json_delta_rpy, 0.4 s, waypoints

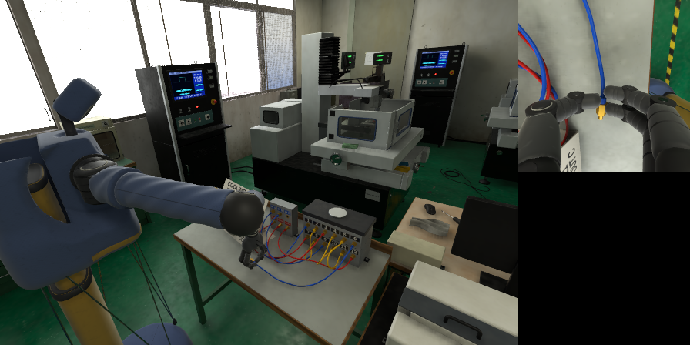R 552 -453 892, 0 1 -100, -100 5 0, 4, tips 0 -16 158, 15 9 160, -15 13 161. Base. Camera -7 -1223 1787, 58 71 -40, 75 -65 -7

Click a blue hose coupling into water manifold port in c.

{"arm": {"position": {"x": 12.8, "y": -0.5, "z": 95.4}, "rotation": {"roll": 0.6, "pitch": 4.1, "yaw": -21.6}, "grip": 0.00, "thumb": {"thumb_x": 0.0, "thumb_y": 6.2, "thumb_z": -2.8}, "index": {"index_x": 0.0, "index_y": -4.2, "index_z": -2.0}, "middle": {"middle_x": 0.0, "middle_y": -6.0, "middle_z": -2.8}}}
